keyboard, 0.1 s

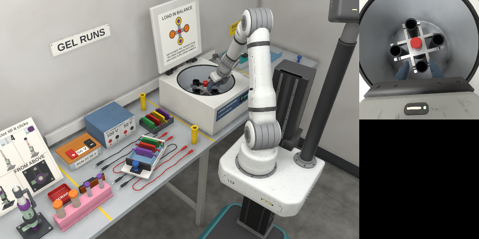R 183 944 1440, -26 89 37, 81 0 58, 53. Base. Camera 1117, 0 63 78, 100 0 0

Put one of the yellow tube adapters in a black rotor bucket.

> a20 r10 s1 i1 q1 j1
